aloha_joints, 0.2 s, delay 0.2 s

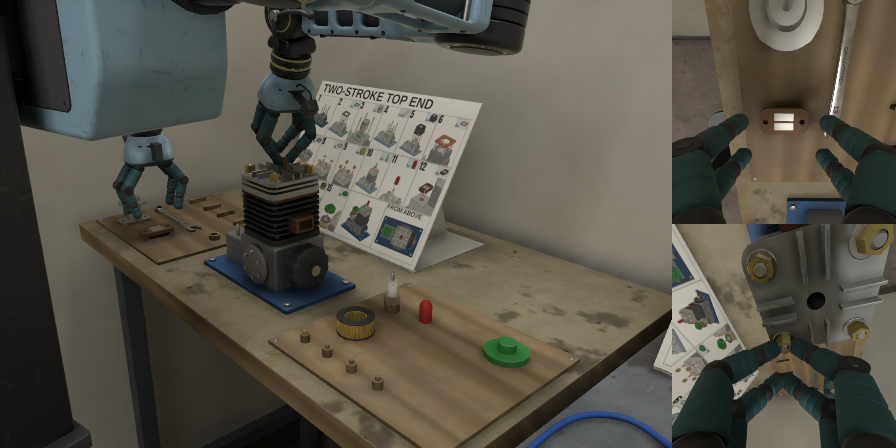R joints 78 15 -89 101 -108 73 111, 415 85 193, 12 29 -95, -91 41 1, 6, tips 17 -10 130, 19 12 131, -19 3 130, -19 -6 130. L joints 90 80 -124 115 -106 59 28, 359 360 62, 0 0 -100, 98 -21 0, 64, tips 18 40 131, 19 -40 131, -19 -40 131, -19 40 131. Torso joints 843. Base. Camera -278 -561 412, 74 57 -34, 61 -79 0
[1.565, 1.391, -2.171, 2.005, -1.857, 1.025, 0.486, 0.57, 0.018, 0.040, 0.131, 0.019, -0.040, 0.131, -0.019, -0.040, 0.131, -0.019, 0.040, 0.131, 1.367, 0.270, -1.559, 1.769, -1.876, 1.266, 1.938, 0.05, 0.017, -0.010, 0.130, 0.019, 0.012, 0.131, -0.019, 0.003, 0.130, -0.019, -0.006, 0.130, 0.843, 0.000, 0.000, 0.000]

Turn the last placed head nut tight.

[1.567, 1.394, -2.171, 2.019, -1.868, 1.031, 0.501, 0.57, 0.018, 0.040, 0.131, 0.019, -0.040, 0.131, -0.019, -0.040, 0.131, -0.019, 0.040, 0.131, 1.369, 0.280, -1.559, 1.795, -1.904, 1.279, 2.034, 0.00, 0.019, 0.023, 0.106, 0.019, -0.034, 0.088, -0.019, -0.039, 0.085, -0.019, 0.038, 0.086, 0.843, 0.000, 0.000, 0.001]
